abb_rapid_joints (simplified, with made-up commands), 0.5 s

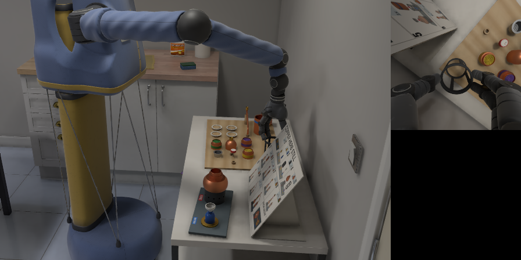R joints 100 21 -120 82 -65 13 8, 884 -117 139, 1 0 -100, -80 60 0, 66, tips 0 -44 176, 15 44 178, -15 44 178. Torso joints 780. Base. Camera 1086 -1845 994, -28 86 -43, 95 32 2
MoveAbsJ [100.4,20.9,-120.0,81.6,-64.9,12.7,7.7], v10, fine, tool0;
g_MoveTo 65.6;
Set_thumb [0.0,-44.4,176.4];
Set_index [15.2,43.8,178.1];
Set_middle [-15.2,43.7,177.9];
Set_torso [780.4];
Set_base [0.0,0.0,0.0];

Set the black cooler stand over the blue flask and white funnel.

MoveAbsJ [109.1,21.5,-118.5,83.8,-70.6,19.3,5.8], v300, fine, tool0;
g_MoveTo 50.6;
Set_thumb [0.0,-28.8,173.5];
Set_index [15.2,30.9,176.1];
Set_middle [-15.2,30.9,175.9];
